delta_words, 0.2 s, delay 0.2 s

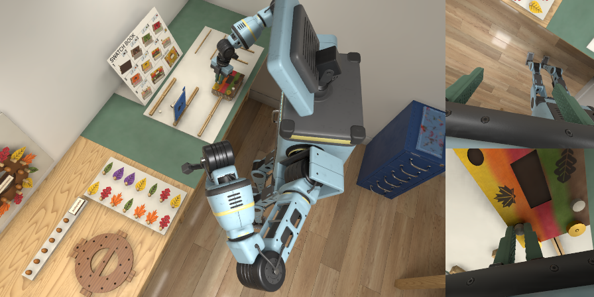R 55 1254 1045, -11 99 -13, 78 0 -63, 15. L 31 891 326, 0 100 0, 16 0 99, 110. Base. Camera 2120, 5 89 45, 100 -6 0

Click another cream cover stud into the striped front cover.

R down 8 close 15 L right 0 B500500500
